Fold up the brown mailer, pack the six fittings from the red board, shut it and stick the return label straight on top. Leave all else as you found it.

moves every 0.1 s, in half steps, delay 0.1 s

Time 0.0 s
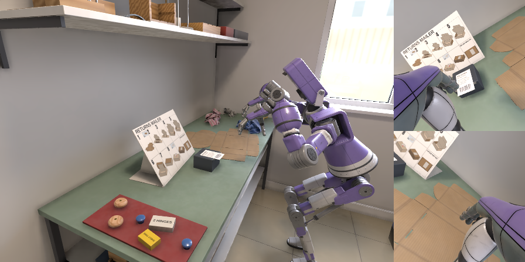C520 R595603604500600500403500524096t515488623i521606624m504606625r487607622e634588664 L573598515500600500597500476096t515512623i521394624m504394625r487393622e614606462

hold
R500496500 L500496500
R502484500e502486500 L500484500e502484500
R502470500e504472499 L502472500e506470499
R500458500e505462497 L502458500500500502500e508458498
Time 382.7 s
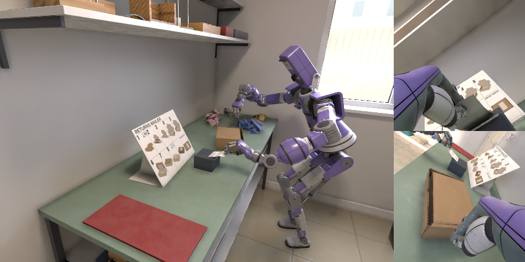C520 R580617656500600499437499422000t516548622i522552626m507548624r488550622e645600720 L546622516421547539542588479000t515456622i522448626m503446625r489456619e658585490

L544438478
L532454483
L515478491
hold
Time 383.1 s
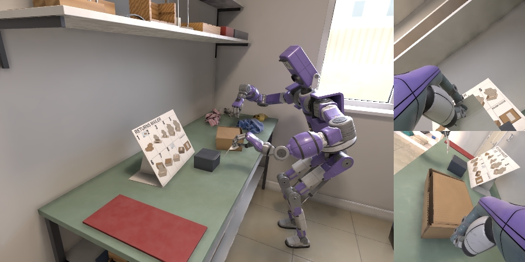C520 R580617656500600499437499422000t516548622i522552626m507548624r488550622e645599720 L554611512421547539542588479000t515456622i522448626m501447625r489456619e667581486

hold
R494500495 L499500508
R468502479 L500494544500496500500
R437504462 L500490582498492502500t504469482i497525487m504513492r500499501
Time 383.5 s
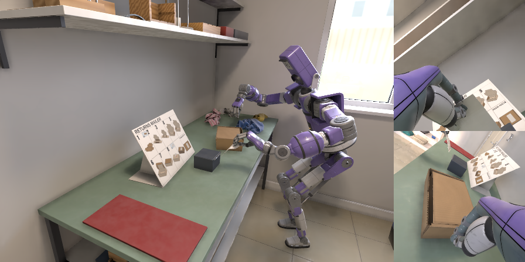C520 R580617655500600499437499422000t516548622i522552626m507548624r488550622e644600719 L554611512421547540542588479000t515456622i522448626m501447625r489456619e667581487

R422506454502498500500 L502488603498490502500
R420506452502498500500 L504488607498492500500
R422506452 L504488607496492500500e475502506
R428506455 L504488607496492502500e467504509
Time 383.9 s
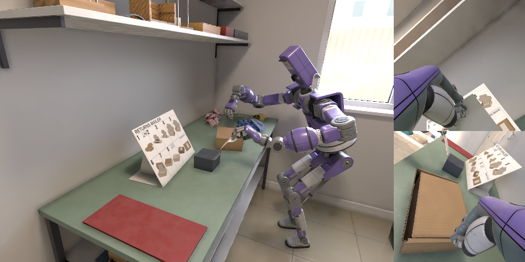C520 R563619645501600500438501421000t516548622i522552626m507548624r488550622e628600704 L554609535418547533543588481000t515456622i521447626m501447625r489455620e666581487

R455504472502498502500 L502488605496490502500e457502512
R483502488 L502490607498490502500e444508519
R498498500500500502500 L502488605496492502500
L504494605496492500500
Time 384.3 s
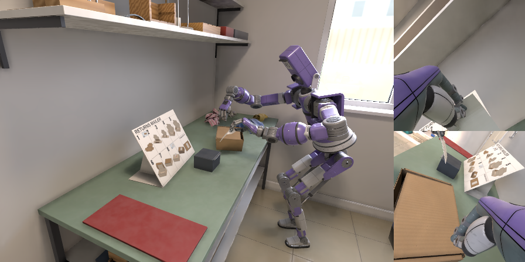C520 R555619640500600501439501421000t516548622i522552626m507548624r488550622e624598698 L554606557416546527543588482000t515456622i521447626m501447625r489455620e655583491

L504496607496490500500
L502500607496490500500t504470483i498526486m504514492r500501500
L502504605496490502500e412516562
L504506605498492502500e413518574
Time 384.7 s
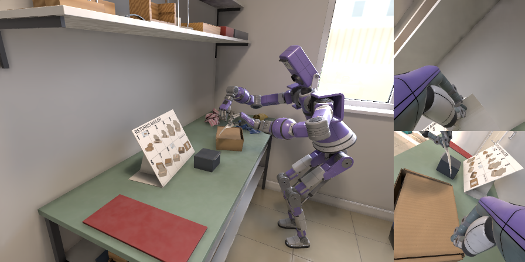C520 R555619640500600501439501421000t516548622i522552626m507548624r488550622e624599698 L555605580414547520544588482000t515456622i521447626m503447625r489455620e637586502

L504508605498492502500t503470483m502513492e415520586
L502508605498490502500
L502510607496490500500
L503510599498492500500m499512493
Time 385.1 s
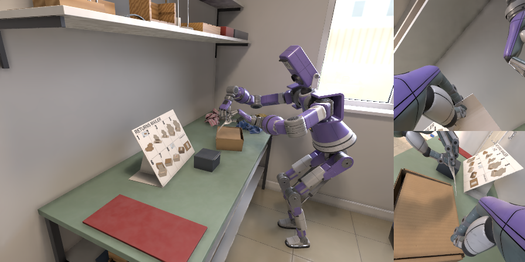C520 R555619640500600501439501421000t516548622i522552626m507548624r488550622e624598698 L555607602413547513545588484000t515456622i521447626m507447625r489456620e620592521

L502506564
hold
hold
L500498498500500500500
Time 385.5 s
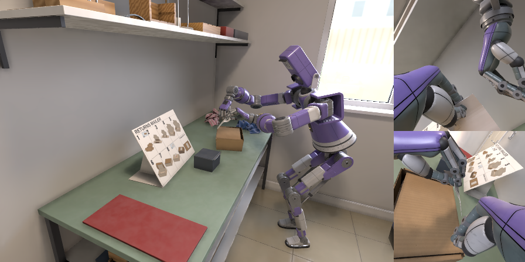C520 R555619640500600500439500421000t516548622i522552626m507548624r488550622e624599698 L556608613412547510545588485000t515456622i521447626m506447625r489456620e616594529

hold
hold
hold
R498500500
hold
